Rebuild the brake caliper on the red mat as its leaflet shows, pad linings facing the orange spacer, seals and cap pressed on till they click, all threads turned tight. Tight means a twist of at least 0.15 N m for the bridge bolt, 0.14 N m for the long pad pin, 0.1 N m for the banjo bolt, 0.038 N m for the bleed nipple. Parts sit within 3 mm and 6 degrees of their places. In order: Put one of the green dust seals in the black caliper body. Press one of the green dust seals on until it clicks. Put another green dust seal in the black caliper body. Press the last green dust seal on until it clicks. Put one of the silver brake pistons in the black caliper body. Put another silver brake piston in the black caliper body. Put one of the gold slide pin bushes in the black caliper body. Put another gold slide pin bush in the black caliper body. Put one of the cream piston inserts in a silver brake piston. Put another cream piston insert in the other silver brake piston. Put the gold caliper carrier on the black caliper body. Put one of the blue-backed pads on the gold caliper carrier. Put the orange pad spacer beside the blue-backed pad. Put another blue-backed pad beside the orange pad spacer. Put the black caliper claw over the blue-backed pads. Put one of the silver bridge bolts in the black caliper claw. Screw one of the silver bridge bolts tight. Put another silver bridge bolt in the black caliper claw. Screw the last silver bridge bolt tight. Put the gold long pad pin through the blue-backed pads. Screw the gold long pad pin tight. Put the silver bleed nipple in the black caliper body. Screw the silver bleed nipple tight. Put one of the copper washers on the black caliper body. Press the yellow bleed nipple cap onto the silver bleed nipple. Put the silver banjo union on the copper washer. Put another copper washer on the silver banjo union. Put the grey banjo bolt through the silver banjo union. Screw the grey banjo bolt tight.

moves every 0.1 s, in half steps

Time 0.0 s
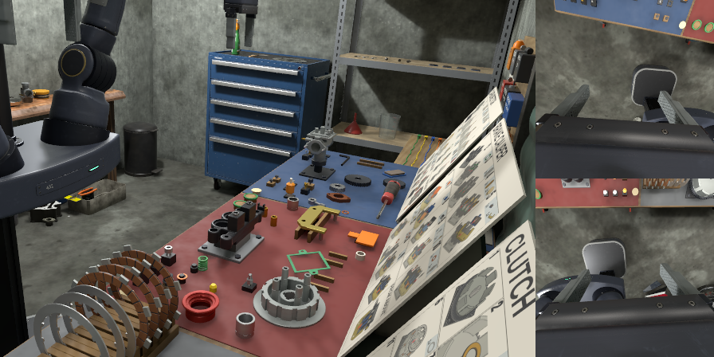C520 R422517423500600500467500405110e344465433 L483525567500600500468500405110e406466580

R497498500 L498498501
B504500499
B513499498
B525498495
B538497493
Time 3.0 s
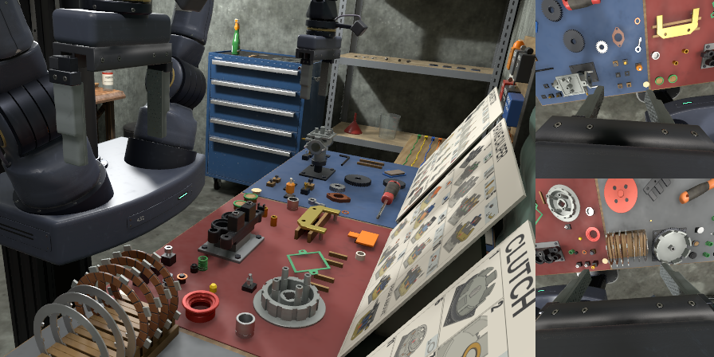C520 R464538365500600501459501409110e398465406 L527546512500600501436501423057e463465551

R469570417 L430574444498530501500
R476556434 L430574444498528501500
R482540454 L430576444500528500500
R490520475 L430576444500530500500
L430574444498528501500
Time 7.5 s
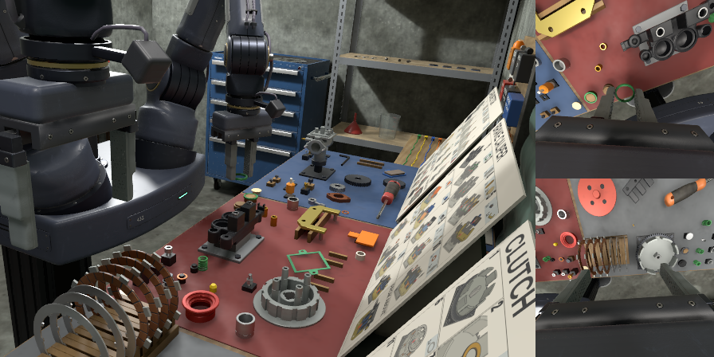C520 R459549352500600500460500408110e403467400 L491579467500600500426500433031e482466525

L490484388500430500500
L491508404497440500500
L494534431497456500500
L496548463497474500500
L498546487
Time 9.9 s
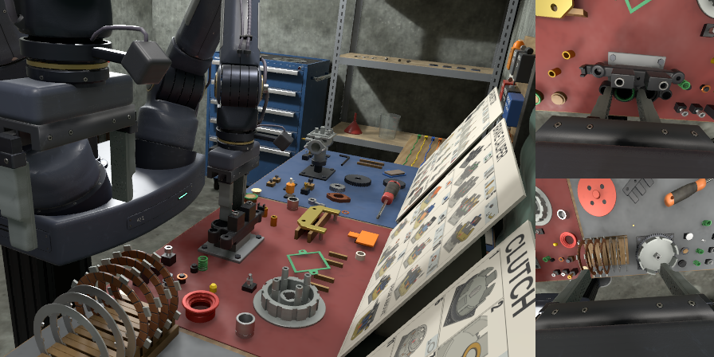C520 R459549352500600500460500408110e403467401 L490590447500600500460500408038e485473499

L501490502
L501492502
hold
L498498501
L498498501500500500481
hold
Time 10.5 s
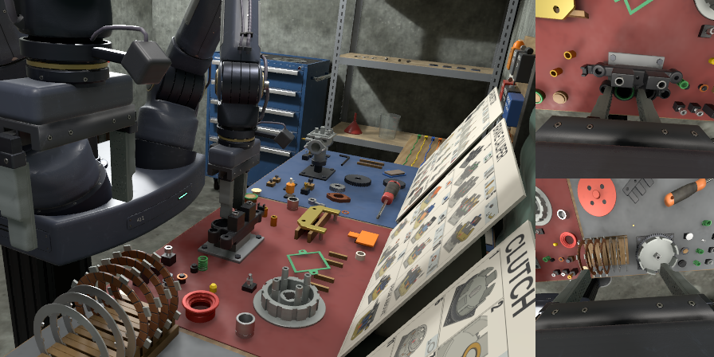C520 R459549352500600500460500408110e403467401 L490588447500600500460500408038e485472500

hold
hold
hold
hold
L500502503
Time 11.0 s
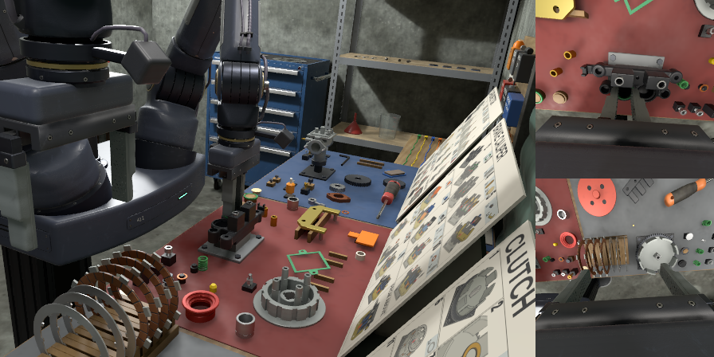C520 R459549352500600500460500408110e403467401 L490588447500600500460500408019e485472500

L500510503
L500516503
L500516503
L500520503
hold
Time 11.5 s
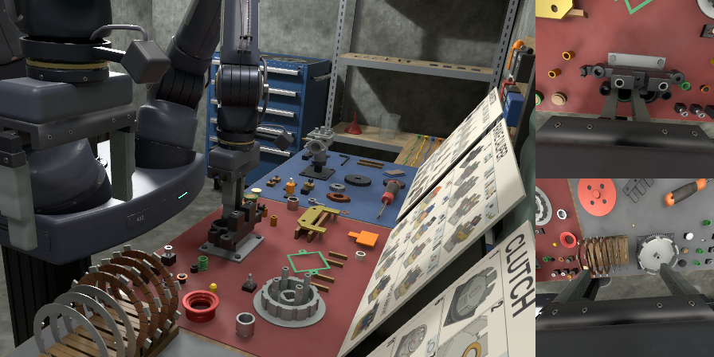C520 R459549352500600500460500408110e403467400 L490590447500600500460500408019e485473499

hold
L500502503
L500488503
L500474503
L497466502
L497478502
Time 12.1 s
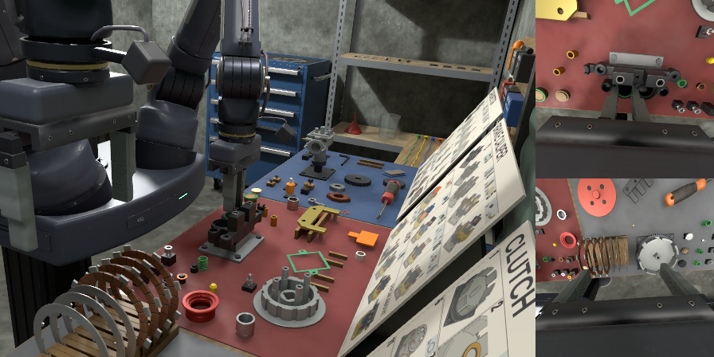C520 R459549352500600500460500408110e403467401 L490586447500600501460500408019e484471502

hold
hold
L501480512499504498521
L505464528499512498500
L509476562500528500500
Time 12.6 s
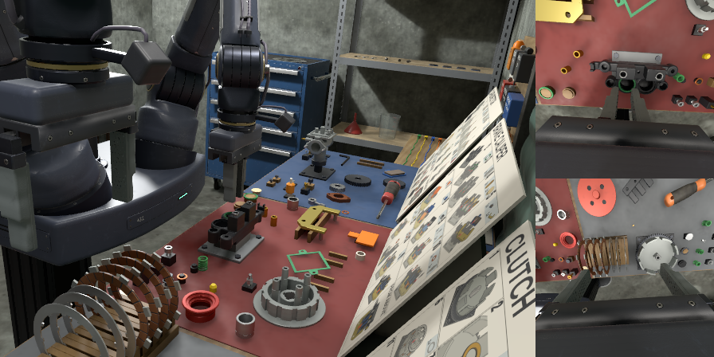C520 R459549352500600500460500408110e403467401 L491581449501600500456500410020e483469507

L514498593500542500500
L515510606500548500500
L515512609500550500500
L516514613500552500500
L516516611500552500500
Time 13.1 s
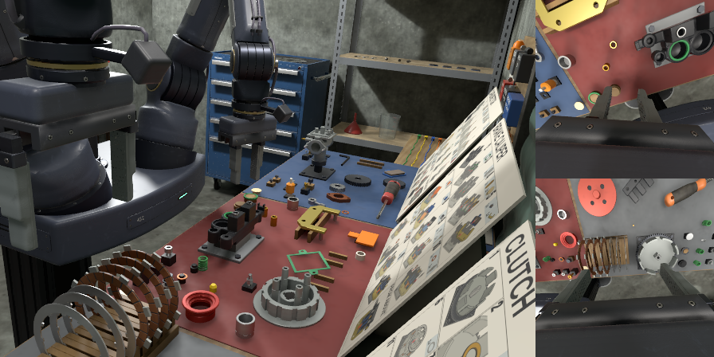C520 R459549352500600500460500408110e403467401 L495583477500600499422499437040e482466529

L515528602502548499500
L512540584502540499500
L508546553502524499500
L500542522500510500500
L497526507
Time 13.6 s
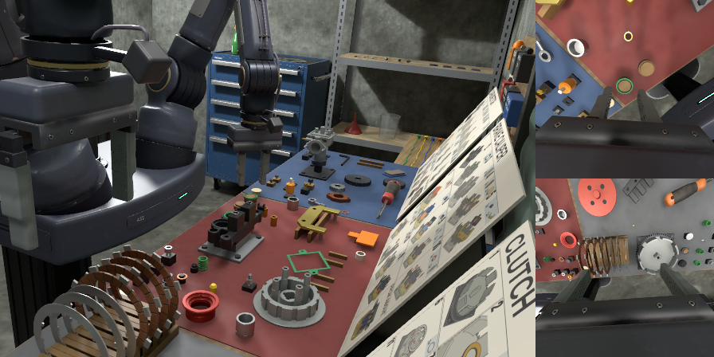C520 R459549352500600500460500408110e403467400 L497593495500600499407499463040e484468535

hold
hold
hold
L500510500
L500522500
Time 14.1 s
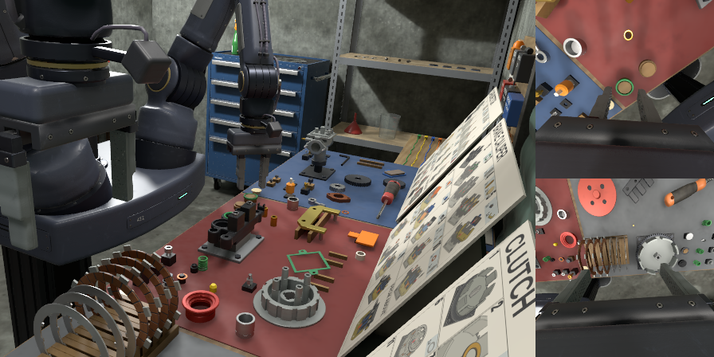C520 R459549352500600500460500408110e403467401 L497595495500600499407500463040e486469533

L500526500
L497520502
L497512502
hold
hold
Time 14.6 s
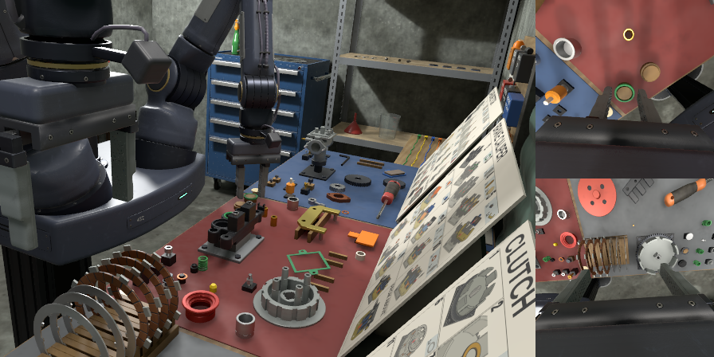C520 R459549352500600500460500408110e403467401 L497600495500600499407500463040e490470529

L498498501502500499482
hold
L498500501500500500500
hold
hold
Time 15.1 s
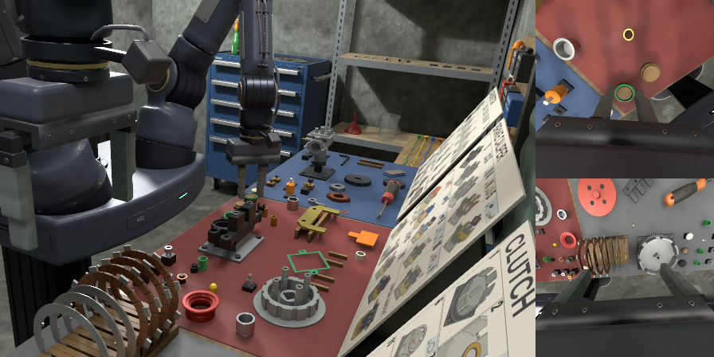C520 R459549352500600500460500408110e403467401 L497600495500600500407500463031e490470528

hold
hold
hold
L500472503
L500442497500498500500
L496420476500490500500
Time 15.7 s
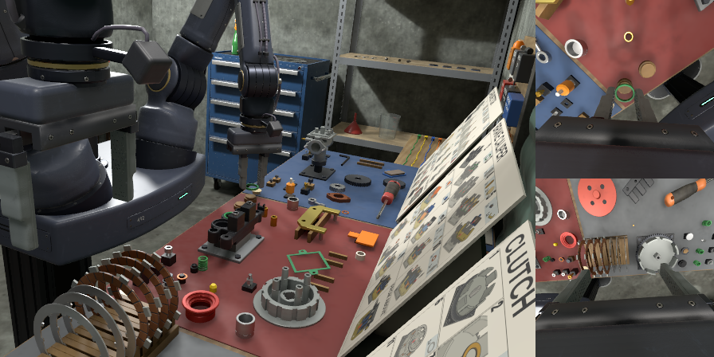C520 R459549352500600500460500408110e403467401 L497592494500600500408500462031e485468534

L488416448500478500500
L481438413500466500500
L477466390500456500500
L474482379498452501500
L474484382498452501500
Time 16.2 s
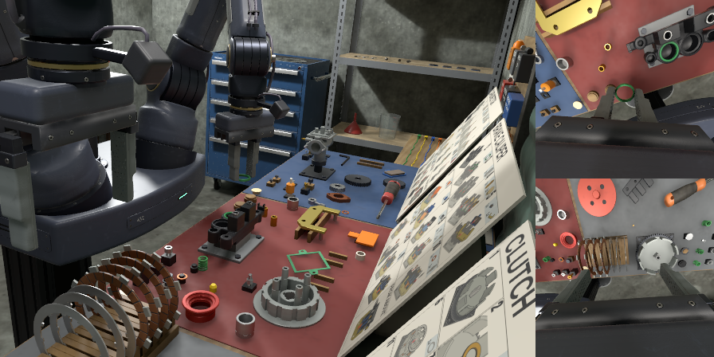C520 R459550352500600500460500408110e403467400 L492579468500600500427501431031e482466526

L475486383498452501500
L475492383498454501500
L478508391498456501500e507522405
L481528413497464500500e505526413
L488542448497478500500
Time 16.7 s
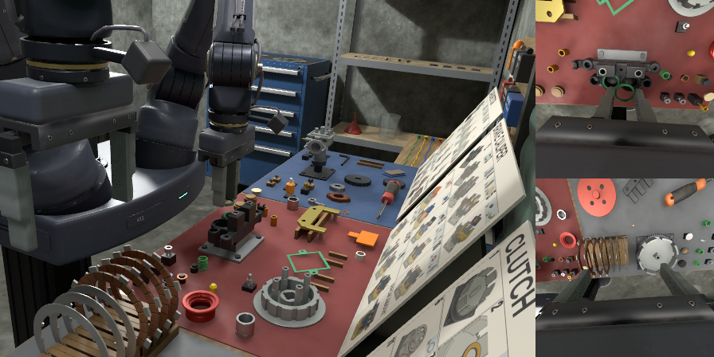C520 R459550352500600500460500408110e403467401 L487582440500600500458500409031e483471501

L496546481
L500532500
L501512504500500500500
L500500503
hold
hold
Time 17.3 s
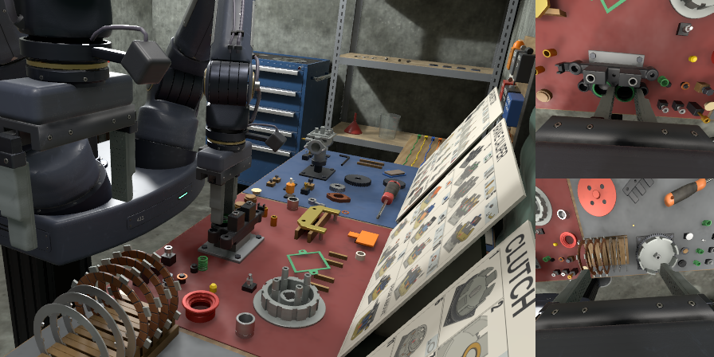C520 R459549352500600500460500408110e403467401 L487588439500600500460500408031e484474495

L500506503
L500512503
L500510503
hold
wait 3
L497500502500498500510
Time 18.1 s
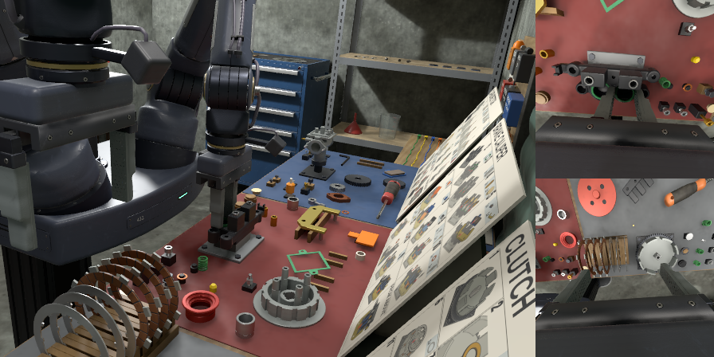C520 R459549352500600500460500408110e403467401 L487589439500600500460500408031e485475493

L497500502500498500507
L500500503
hold
L500498503
L500492503
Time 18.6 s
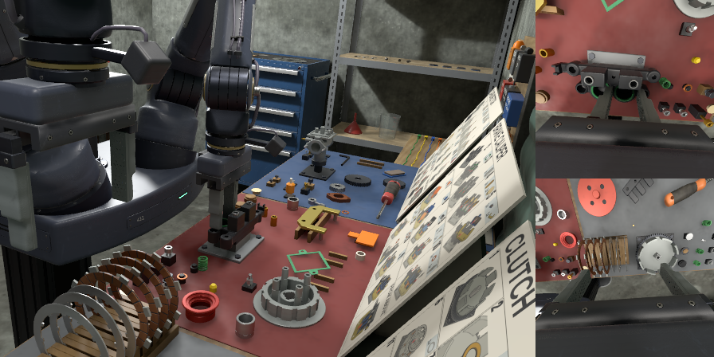C520 R459549352500600500460500408110e403467401 L487590439500600500460500408038e485475493

L498488501499500498481
hold
hold
hold
hold
L500506503
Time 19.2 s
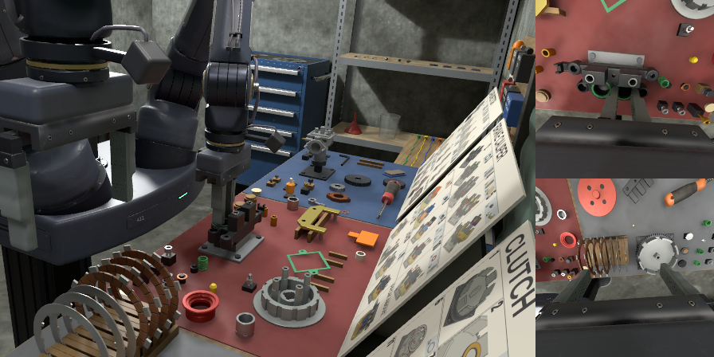C520 R459549352500600500460500408110e403467401 L487588438501600500460500408019e484474494

L500512503
L500516503
L500518503
hold
hold
hold
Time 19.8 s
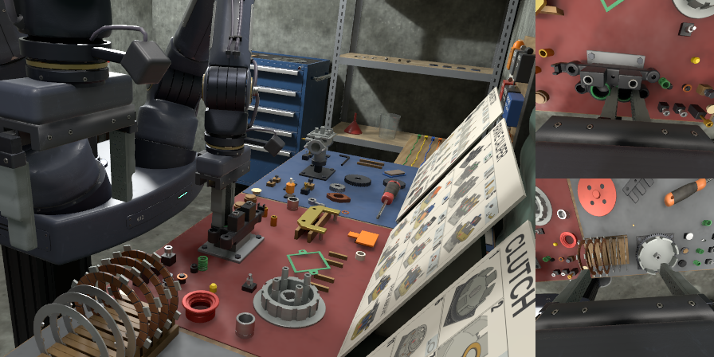C520 R459550352500600500460500408110e403467400 L486590439501600500460500408019e484475493

L500502503
L500486503
L500474503
L498468504
L498478504
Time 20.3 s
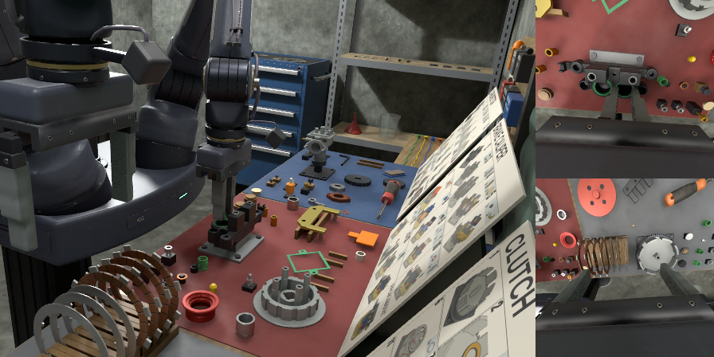C520 R459549352500600500460500408110e403467401 L487586439500600500460500408019e483473496

hold
hold
hold
R517514517500490500460 L505476511
R537532533500478500460 L514454527
R561552550500466500460 L531452559
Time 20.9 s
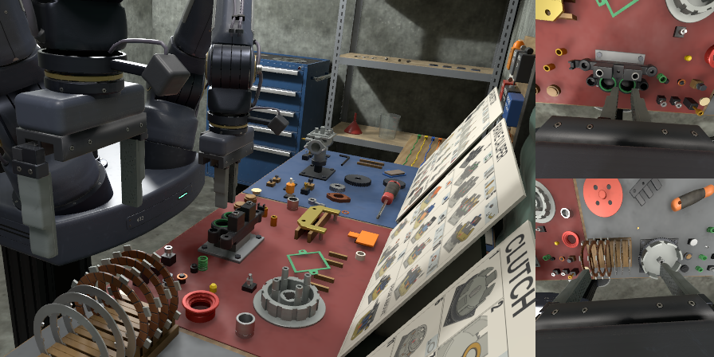C520 R463553355500600501467501405110e405467399 L488580441501600500460500408019e483471501

R574564558499460498500 L549460588
R582568565499456498460 L558462601
R581568563499454498460 L556464602
R583570564499454498463 L556464605
R581570563500456500500 L558464604
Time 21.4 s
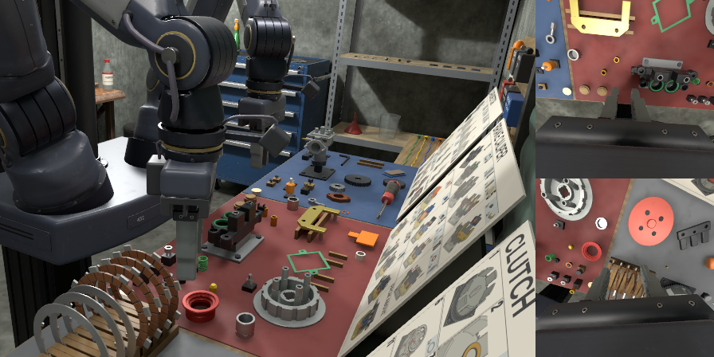C520 R483570369500600500504500400049e421473390 L501571464500600499460500408019e480465527

R577572558500456500500 L558462604
R571576553499460498500 L559462605
R544566535499474498500 L556464602
R520556518499488498500 L558464604
R505530504 L558462601
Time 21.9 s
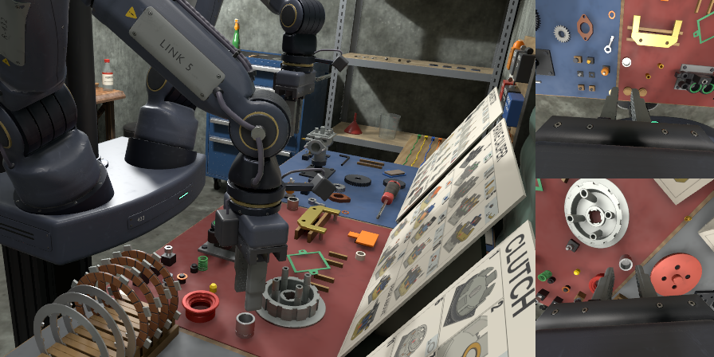C520 R500589382499600500536500407033e440482385 L517561492500600499460499408019e470465545

R498510501502500499500 L559462603
L556464598
L555466596
L542472578
L529480555
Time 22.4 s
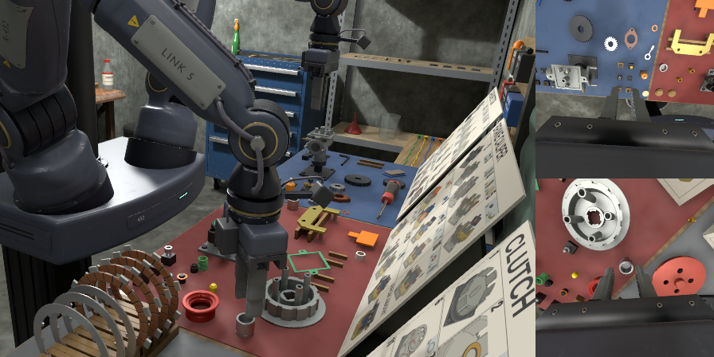C520 R500592382500600500537500407033e440483385 L533551520500600499461499408019e465465550

L514490527
L504496509
hold
hold
hold
L497500500500502500500
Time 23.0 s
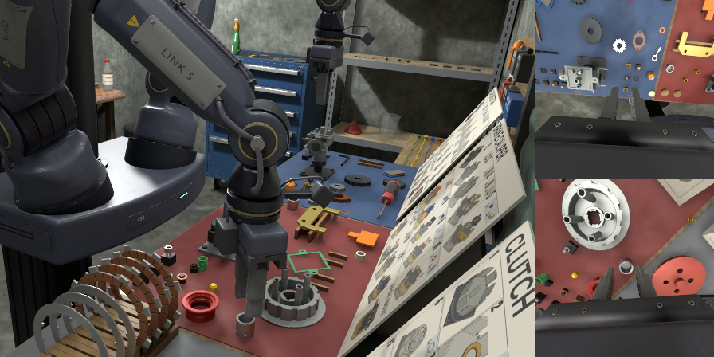C520 R500592382500600500536500407033e440483385 L535549523500600500461500408019e465465550

hold
R497498500
hold
hold
hold
R497510500
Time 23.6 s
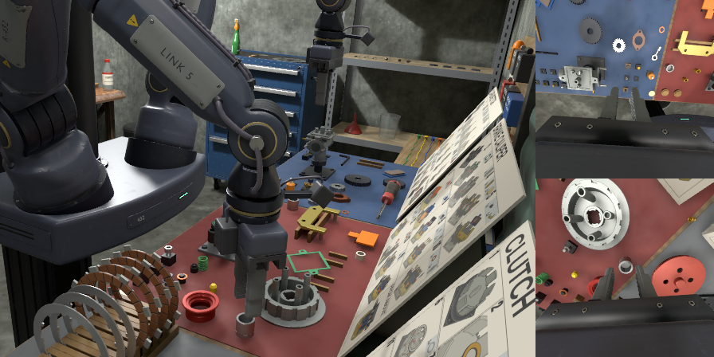C520 R500592382500600500536500407033e440483385 L535550523500600500460500408019e465465550

R497522500
R496526498
R498524497
hold
hold
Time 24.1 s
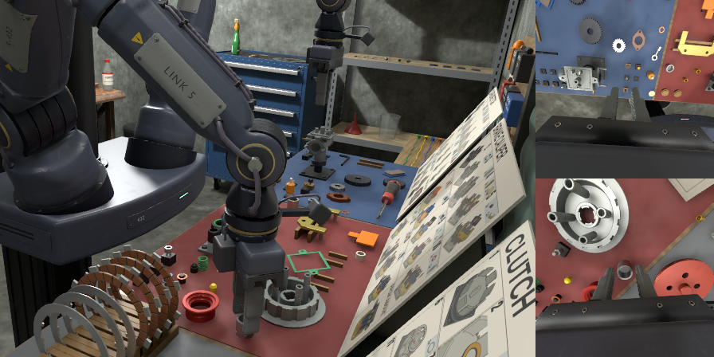C520 R500597381500600500536500407033e442485383 L535550523500600500460500408019e465465550

R498498501
R498500501499500498482
hold
R498498501500500500500
hold
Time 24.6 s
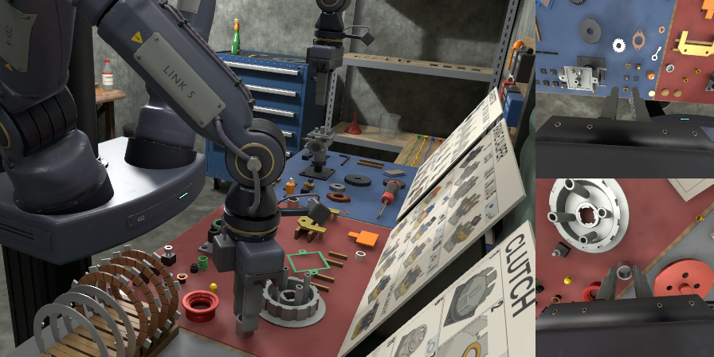C520 R500597381500600500536500407025e442485384 L535550523500600500460500408019e465465550

hold
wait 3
R497470500e483492500
R498438504
R493412522500508500500
R487404548500518500500
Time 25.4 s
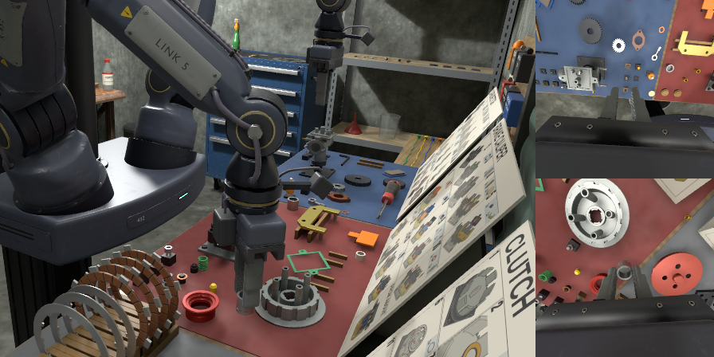C520 R499586383500600500534500406024e436480386 L535549523500600500460500408019e465465550

R479430583500532500500
R475462610501542502500
R471480623501548502500
R470484625500550500500
R469486627500550500500
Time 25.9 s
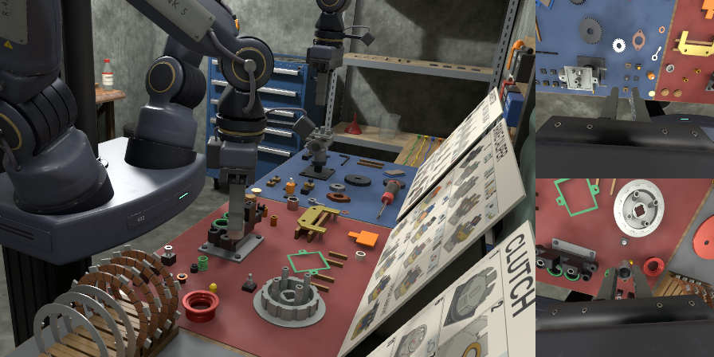C520 R493575411500600499496499400024e430470399 L535550523500600500460500408019e466465550

R470492621503548500500
R471506613503544500500
R476524595500538500500
R485542562500524500500
R493548525502510499500
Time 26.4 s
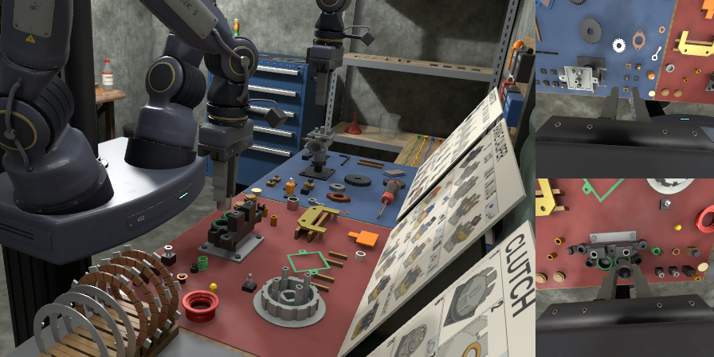C520 R487579438500600499461499408024e436468409 L535550523500600500460500408019e466465550

R496532505
hold
hold
hold
R499512498
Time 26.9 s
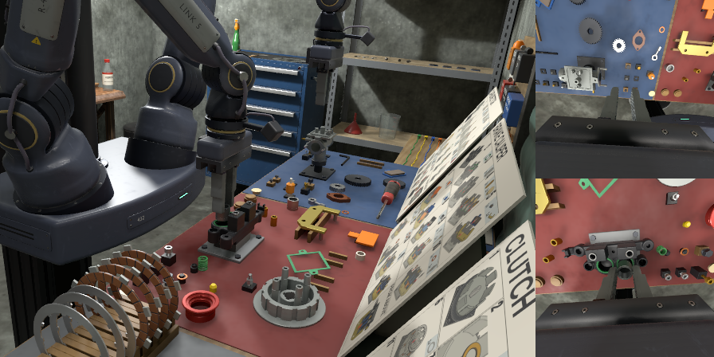C520 R486583439500600500460500408024e439469409 L535550523500600500460500408019e465465550

R499526498
R499530498501502502500
R497528500
R497516500
hold
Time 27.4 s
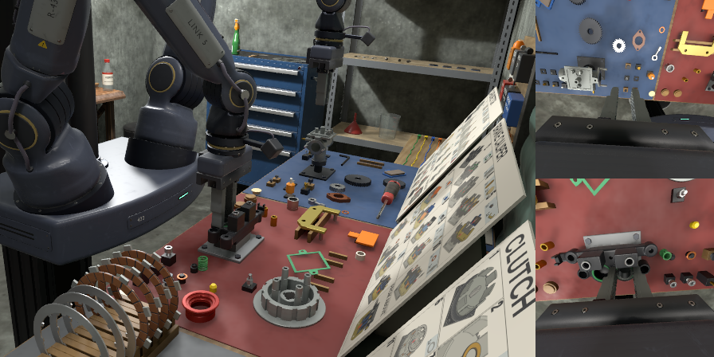C520 R487590438500600500459500409024e444471410 L535550523500600500460500408019e465465550

L497498500
hold
R498500501500500500510
R498500501500500500507
hold
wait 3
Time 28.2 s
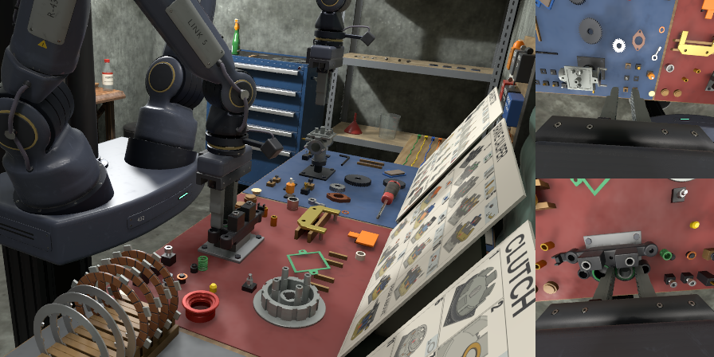C520 R487590439500600500459500409031e444471410 L535550523500600500460500408019e466465550

R497498500
R497488500
R497478500
R497474500
R497478500
